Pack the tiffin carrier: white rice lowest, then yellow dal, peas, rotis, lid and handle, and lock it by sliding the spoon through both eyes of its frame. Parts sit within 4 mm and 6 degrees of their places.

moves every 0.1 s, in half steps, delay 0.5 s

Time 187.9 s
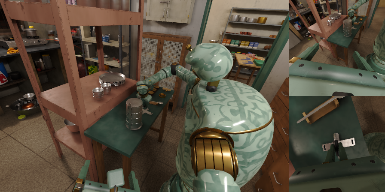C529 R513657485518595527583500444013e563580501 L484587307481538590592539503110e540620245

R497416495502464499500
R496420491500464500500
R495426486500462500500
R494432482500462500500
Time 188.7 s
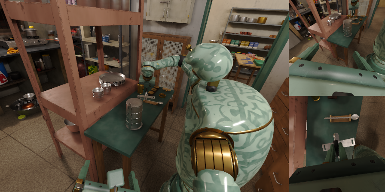C529 R512621484502595532600500492013e574563502 L484587306481538590592539503110e540620245

R484462455500462500500
R481468450500462500500
R480474446500464500500
R479480440500462500500
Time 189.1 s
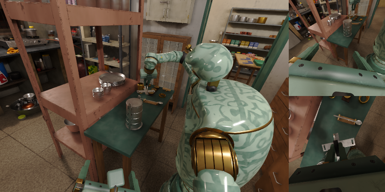C529 R510607479493595532598500522013e575557501 L484587306481538590592539503110e540620245

R478484435500462500500
R475490430500462502500
R472498428500462502500
R474508428500464500500
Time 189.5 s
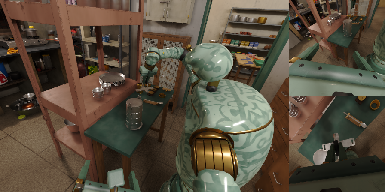C529 R506599470485595529588500548013e572552498 L484587306481538590592539503110e540620245

R476516435498466500500
R484524455498472500500
R492528480500480500500
R499520496500488500500
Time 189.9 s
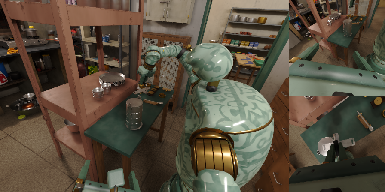C529 R501595456477594523570500571013e565548494 L484587306481538590592539503110e540620245

hold
hold
hold
R488502507
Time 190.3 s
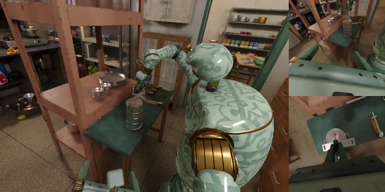C529 R496598442472595517550500586013e556548491 L484587306481538590592539503110e540620245

R476504513
R476504513500502502500
R483506510
R492508506
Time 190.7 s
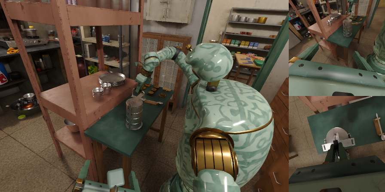C529 R496601442471595515546500589013e555550491 L484587306481538590592539503110e540620245

R498512501e499498498
R500512500
R502510500
hold
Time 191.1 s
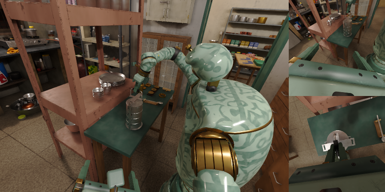C529 R492602444471595515546500589013e554551491 L483587306481538590592539503110e540620245

R500502500
hold
hold
R502506500
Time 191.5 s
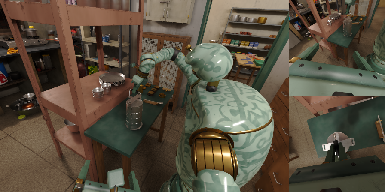C529 R491605444471594515547500588013e554551491 L484587306481538590592539503110e539620245

R502516500
R502520500
R500516500
R500508500
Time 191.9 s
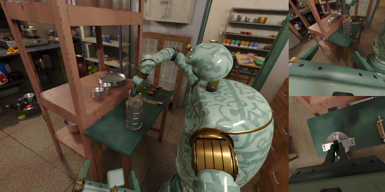C529 R491606445471594515547500588013e554551491 L484587306481538590592539503110e539620245

hold
hold
hold
R500500500500500500522
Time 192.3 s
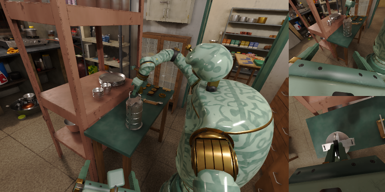C529 R491608445471594515547500588013e554553492 L484587306481538590592539503110e539620245

hold
hold
hold
hold
hold
